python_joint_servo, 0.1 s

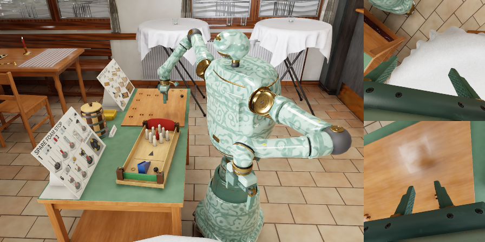R joints 41 123 -82 117 113 -48 41, 178 -578 120, 1 -1 -100, 59 80 0, 42. L joints 36 94 -34 125 122 -101 65, 336 422 199, 0 0 -100, 0 100 0, 110. Torso joints 339. Base. Camera 843 975 942, -39 -77 -51, -89 46 -2
right.servo_j([0.723, 2.138, -1.432, 2.038, 1.964, -0.839, 0.720])
right.gripper.move(0.042)
left.servo_j([0.629, 1.644, -0.591, 2.188, 2.126, -1.770, 1.127])
left.gripper.move(0.110)
torso.move(0.339)
base.move(0.000, 0.000, 0.000)

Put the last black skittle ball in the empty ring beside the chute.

right.servo_j([0.791, 2.164, -1.575, 1.922, 2.063, -0.806, 0.473])
left.servo_j([0.629, 1.643, -0.591, 2.188, 2.126, -1.771, 1.128])
